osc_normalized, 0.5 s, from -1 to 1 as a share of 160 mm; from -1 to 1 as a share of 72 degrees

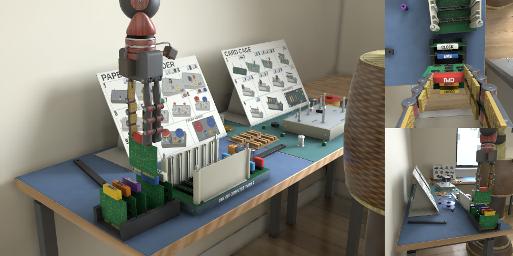R 497 471 210, 1 2 -100, -99 13 0, 52. Base. Camera -181 1157 538, 59 -75 -32, -79 -62 -1

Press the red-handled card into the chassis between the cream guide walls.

[-0.180, -0.573, 0.174, -0.011, -0.001, 0.024, 0.34, 0.000, 0.000, 0.000]
